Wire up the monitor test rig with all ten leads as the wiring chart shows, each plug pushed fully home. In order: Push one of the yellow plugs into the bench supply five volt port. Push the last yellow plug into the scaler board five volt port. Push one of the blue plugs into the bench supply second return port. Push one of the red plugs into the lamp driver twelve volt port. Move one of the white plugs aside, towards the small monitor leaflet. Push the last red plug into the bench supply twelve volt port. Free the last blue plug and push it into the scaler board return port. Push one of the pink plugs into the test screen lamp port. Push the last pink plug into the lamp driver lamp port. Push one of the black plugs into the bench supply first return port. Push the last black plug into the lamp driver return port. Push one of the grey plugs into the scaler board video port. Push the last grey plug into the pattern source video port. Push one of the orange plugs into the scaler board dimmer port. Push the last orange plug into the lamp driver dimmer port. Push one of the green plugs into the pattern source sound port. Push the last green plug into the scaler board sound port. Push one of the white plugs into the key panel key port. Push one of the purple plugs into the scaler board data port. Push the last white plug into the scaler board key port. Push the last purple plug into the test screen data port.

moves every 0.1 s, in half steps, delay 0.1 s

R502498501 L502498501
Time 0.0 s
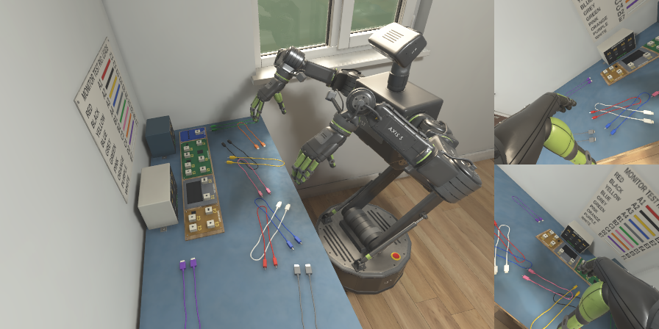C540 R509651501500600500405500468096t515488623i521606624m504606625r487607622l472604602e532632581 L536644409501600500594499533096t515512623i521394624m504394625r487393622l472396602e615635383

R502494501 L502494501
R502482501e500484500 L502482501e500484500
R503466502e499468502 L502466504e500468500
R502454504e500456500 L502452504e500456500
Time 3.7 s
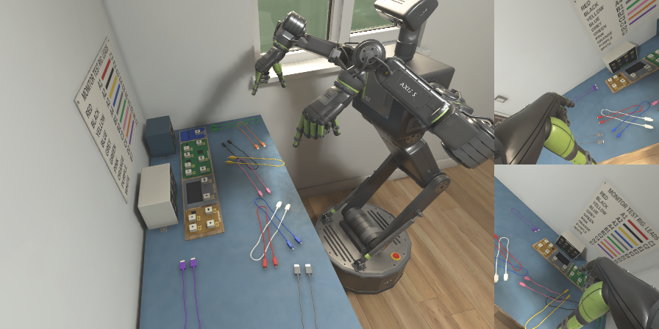C540 R509623501500600500405500468072t515488623i515605624m506544579r490540571l479538566e532604581 L536616409501600500595499533072t515512623i515394624m506456575r490460566l478461560e615607383

Rm500500497 L501508516
Rr500500498 L500522534
Rr500500499 L498542555508506499500
L495556570523514495500
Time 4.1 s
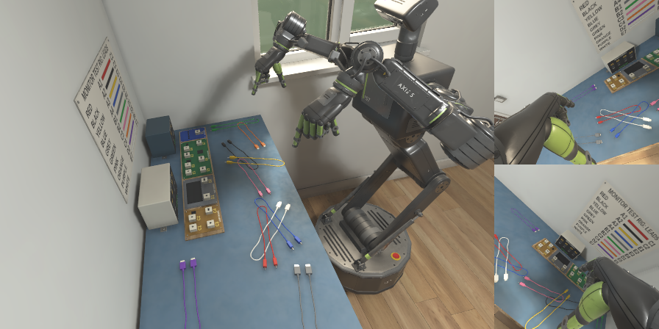C540 R509623501500600500405500468072t515488623i515606624m506544575r490540567l479539560e532604581 L536620414501600501595499532072t515512623i515394624m506456575r490460566l478461560e614609383

L495560570537522492500
L496554561549528493500
L497548552558530494500
L496546547560530498500
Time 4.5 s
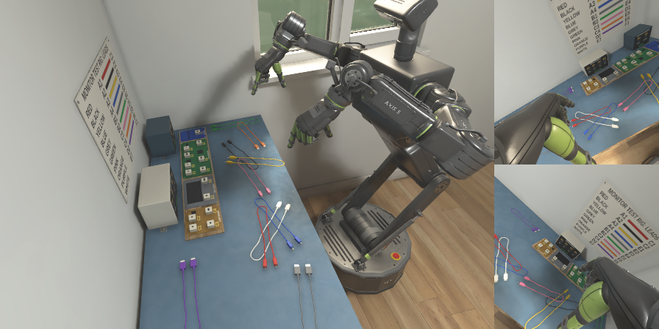C540 R509623502500600500405500468072t515488623i515606624m506544575r490540566l479539560e532604581 L535632429509595529598487513072t515512623i515394624m506456575r490460566l478461560e613619381

L496546544562530502500
L496546547563528505500e515564493
L496550551561524507500
L495554555562522510500
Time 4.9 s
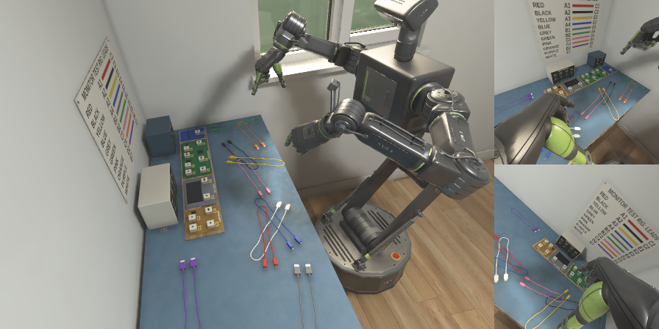C540 R509623501500600500405500468072t515488623i515606624m506544575r490540566l479539560e532604581 L534641439517577561598487488072t515512623i515394624m506456575r490460566l478461560e615630380

L496554558550516509500
L496552558533510506500
L499536546518504503500
L501514523
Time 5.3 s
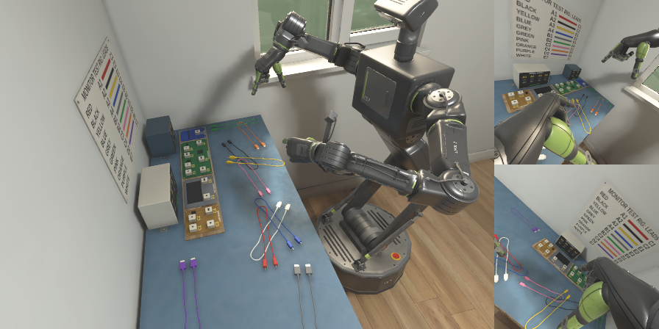C540 R509623501500600500405500468072t515488623i515606624m506544575r490540566l479539560e532604581 L533652452523552582596499473072t515512623i515394624m506457575r490460566l478461560e615645382

hold
hold
hold
hold
